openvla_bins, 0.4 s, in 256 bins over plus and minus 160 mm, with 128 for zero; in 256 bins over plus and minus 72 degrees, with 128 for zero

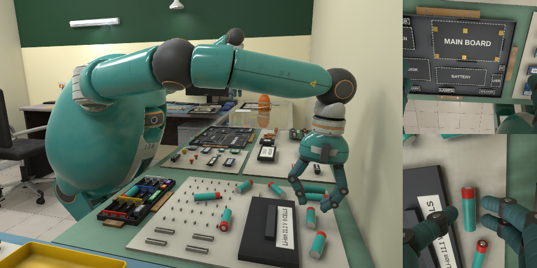R 236 139 588, -6 96 26, 93 15 -32, 25, tips 0 -22 146, 12 20 146, -12 20 146. L 141 -166 1196, 2 97 24, -29 23 -93, 126, tips 0 75 145, 12 -74 147, -12 -74 147. Base. Camera 327, -2 -97 -24

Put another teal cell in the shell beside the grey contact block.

127 146 132 128 128 128 50 128 128 128 128 128 128 128 128 128 128 128 128 128 128 128 255 128 128 128 128 128 128 128 128 128 128 128 128
